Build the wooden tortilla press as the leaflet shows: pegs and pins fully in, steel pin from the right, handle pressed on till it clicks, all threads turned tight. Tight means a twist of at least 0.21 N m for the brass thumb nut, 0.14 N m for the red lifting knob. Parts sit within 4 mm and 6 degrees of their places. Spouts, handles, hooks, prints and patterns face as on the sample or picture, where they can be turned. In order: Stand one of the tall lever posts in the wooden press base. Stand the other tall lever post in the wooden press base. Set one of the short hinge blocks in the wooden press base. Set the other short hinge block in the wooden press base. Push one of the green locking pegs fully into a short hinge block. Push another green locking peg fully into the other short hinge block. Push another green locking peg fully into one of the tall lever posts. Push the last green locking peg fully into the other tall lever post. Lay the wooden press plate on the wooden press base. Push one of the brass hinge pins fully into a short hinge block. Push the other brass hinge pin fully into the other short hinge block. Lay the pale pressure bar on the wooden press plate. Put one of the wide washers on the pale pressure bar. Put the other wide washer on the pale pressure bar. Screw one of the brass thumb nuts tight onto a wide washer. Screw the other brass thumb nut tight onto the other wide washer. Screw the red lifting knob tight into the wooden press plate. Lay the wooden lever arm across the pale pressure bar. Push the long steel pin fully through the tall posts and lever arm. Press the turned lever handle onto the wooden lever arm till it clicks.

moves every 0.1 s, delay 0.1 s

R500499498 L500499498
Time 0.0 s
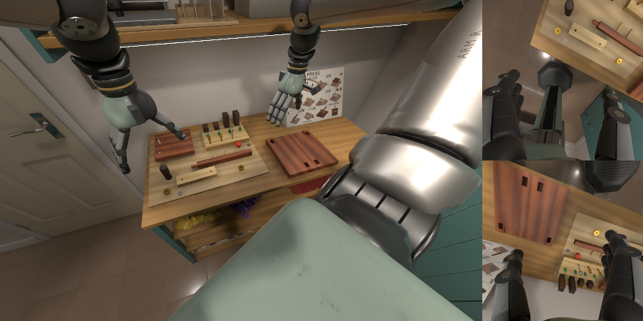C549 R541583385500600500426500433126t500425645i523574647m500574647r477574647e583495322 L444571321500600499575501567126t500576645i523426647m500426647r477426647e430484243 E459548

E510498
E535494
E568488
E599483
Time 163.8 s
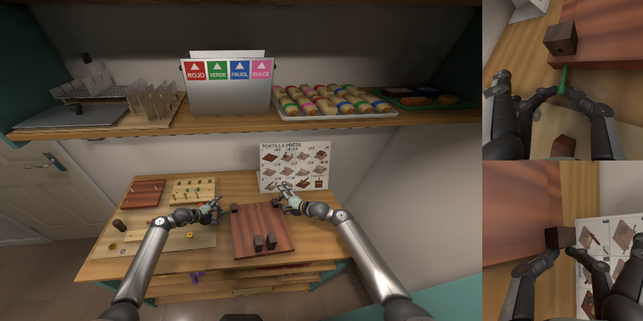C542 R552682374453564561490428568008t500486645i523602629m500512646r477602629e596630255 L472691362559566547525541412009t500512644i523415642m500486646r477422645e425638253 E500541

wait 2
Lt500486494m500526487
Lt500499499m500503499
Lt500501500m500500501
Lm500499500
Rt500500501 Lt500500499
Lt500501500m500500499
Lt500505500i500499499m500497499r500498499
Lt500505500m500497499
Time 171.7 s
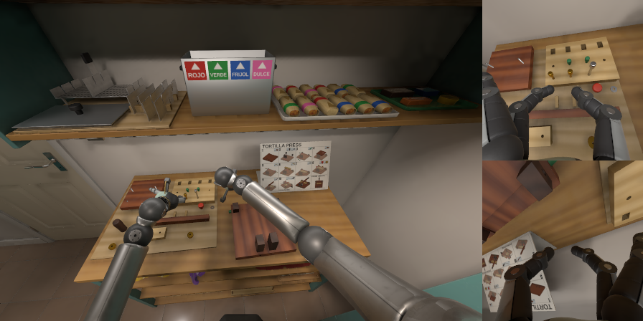C542 R492659383514584553407493535026t500477645i523602629m500521646r477602629e552616294 L421654361487568572598519499028t500524645i523397629m500479647r477402633e416638233 E500541

hold
hold
hold
L503498499
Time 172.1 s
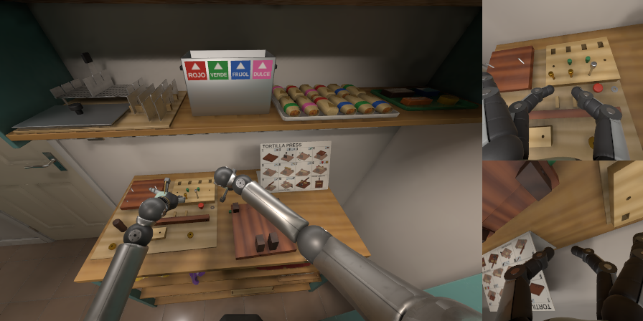C542 R492659384514584553406493535026t500477645i523602629m500521646r477602629e552616294 L421654361487568572598519499028t500524645i523397629m500479647r477402633e416638233 E500541

hold
L501499499
hold
hold
B501503501
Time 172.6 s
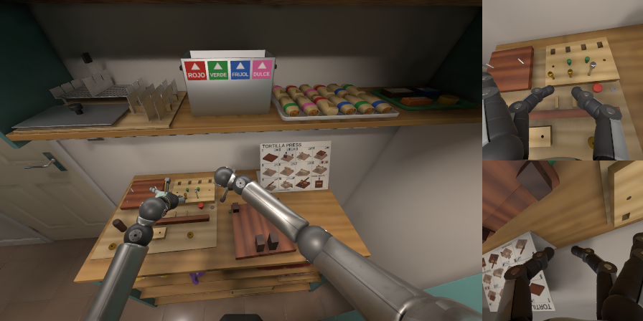C542 R492659384514584553406493535026t500477645i523602629m500521646r477602629e552616294 L421654361487568572598519499028t500524645i523397629m500479647r477402633e416638233 E500541

B503512504
B505525508
B507537511
B509547514
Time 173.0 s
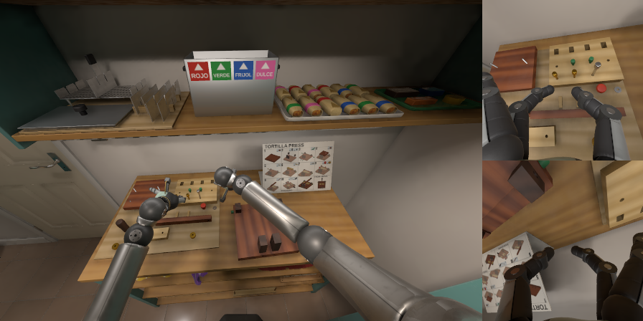C542 R491659384513584553407493535026t500477645i523602629m500521646r477602629e549616294 L420654361487568572598520499028t500524645i523397629m500479647r477402633e413638233 E500541

B511555517
B512558518
B512557517
B511554516
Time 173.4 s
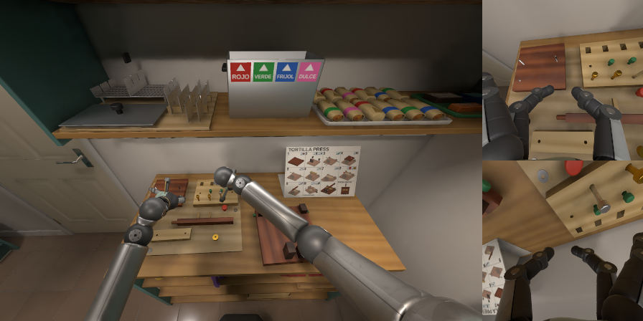C542 R492659384514584553406493535026t500477645i523602629m500521646r477602629e552616294 L422654361487568572598519499028t500524645i523397629m500479647r477402633e417638233 E500541

B509547515
B507538512
B505528509
B503515505
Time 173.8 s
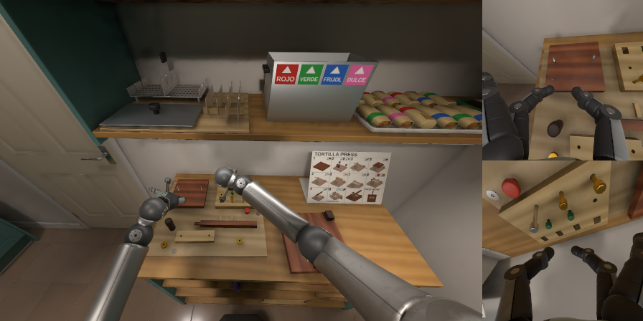C542 R493659383514584553406494535026t500477645i523602629m500521646r477602629e554616293 L422654361488568572598519499028t500524645i523397629m500479647r477402633e418638232 E500541

hold
hold
hold
hold
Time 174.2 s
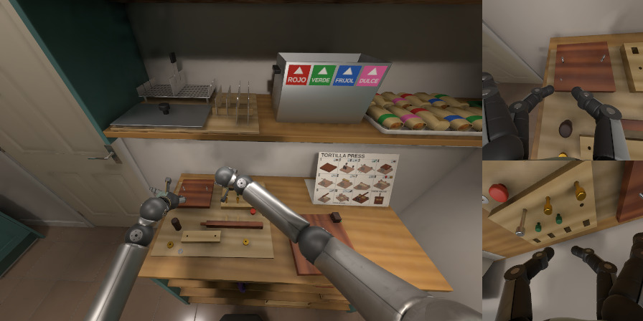C542 R493659383514584553407493535026t500477645i523602629m500521646r477602629e553617293 L422654361487568572598519499028t500524645i523397629m500479647r477402633e416638233 E500541

hold
hold
hold
hold
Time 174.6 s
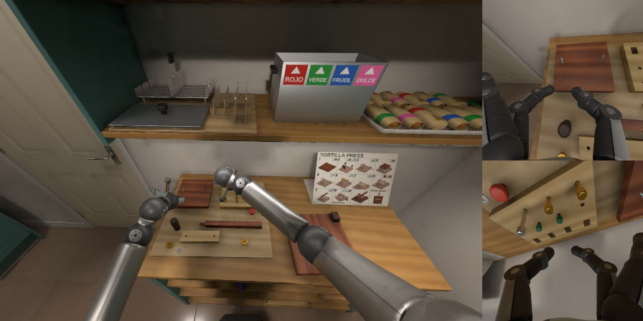C542 R492659384514584553406493535026t500477645i523602629m500521646r477602629e552616294 L422654361487568572598519499028t500524645i523397629m500479647r477402633e416638233 E500541

hold
hold
R502503499
R502507499
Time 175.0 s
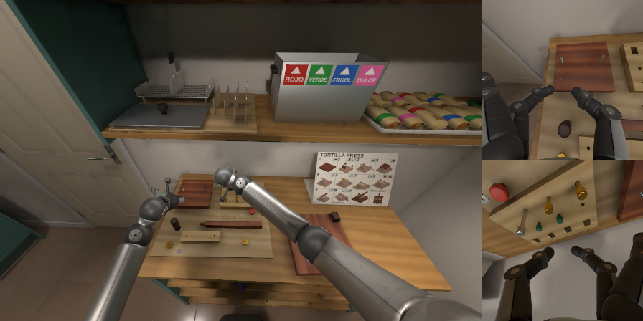C542 R492659384514584553406493535026t500477645i523602629m500521646r477602629e552616294 L421654361487568572598519499028t500524645i523397629m500479647r477402633e416638233 E500541

R504509499
R504508499
R503505499500500501500
hold
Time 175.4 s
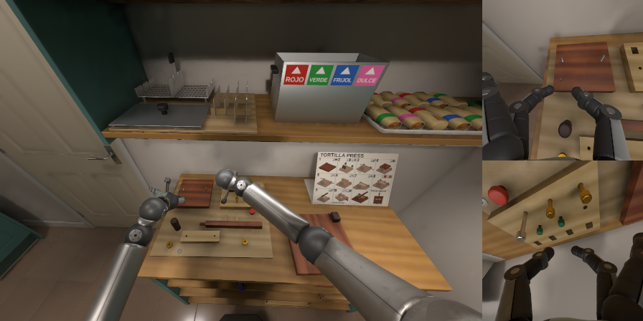C542 R493663384514584553406493535026t500477645i523602629m500521646r477602629e553617293 L421654361487568572598519499028t500524645i523397629m500479647r477402633e416638233 E500541

hold
hold
R501505500
R501513502
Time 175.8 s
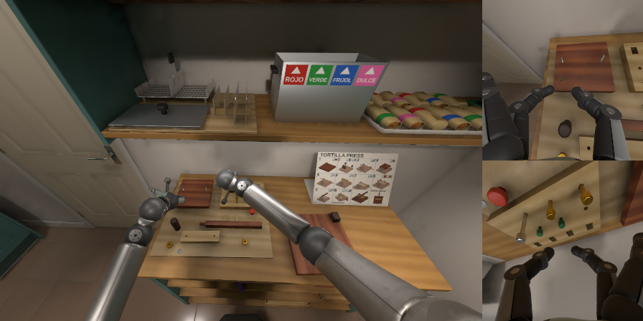C542 R493663384513584553407493535026t500477645i523602629m500521646r477602629e553617293 L421654361487568572598519499028t500524645i523397629m500479647r477402633e416638233 E500541

R501523504
R501530506501501499500
R502530507
R502525506t500502500m500499500
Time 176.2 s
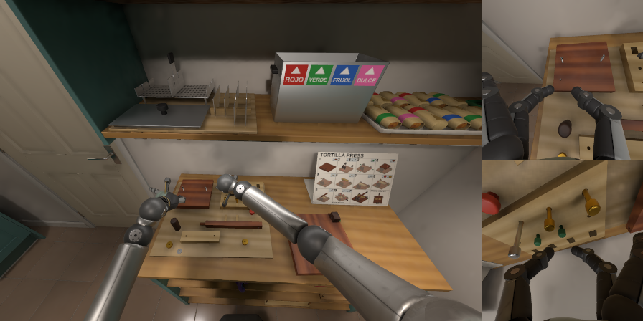C542 R493673386514583553407493535026t500477645i523602629m500521646r477602629e551616294 L421654361487568572598519499028t500524645i523397629m500479647r477402633e416638233 E500541

R502517504t500505500m500495500
R502510502t500505500
R502504501t500505500m500495500
Rt500505500m500495500
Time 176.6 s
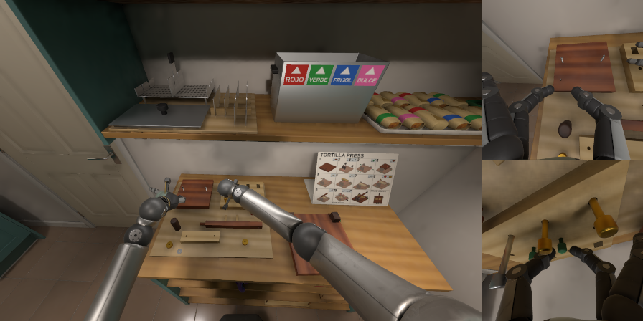C542 R493681388515583554407494536020t500480645i523602629m500518646r477602629e548614295 L422654361487568572598519499028t500524645i523397629m500479647r477402633e416638233 E500541

Rt500505500m500495500
R501499499t500505500m500495500
Rt500505498i500500501m500492497
Rt500515493i500497503m500476488r500496504
